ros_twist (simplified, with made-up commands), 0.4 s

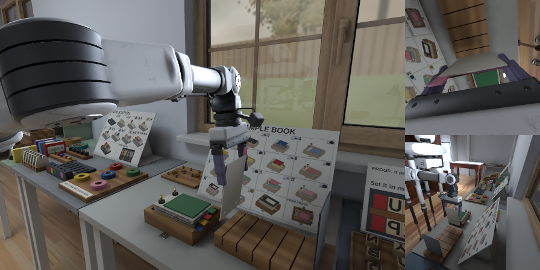R 661 -318 185, 1 -14 -99, -100 -6 -1, 100. Base. Camera 222 -593 392, 74 64 -21, 65 -76 -1

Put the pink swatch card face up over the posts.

twist: {linear: {x: -0.053, y: 0.214, z: 0.038}, angular: {x: 0.71, y: 0.06, z: 0.07}}
gripper: {position: 0.096}
cmd_vel: {linear: {x: 0.000, y: 0.000}, angular: {z: 0.000}}
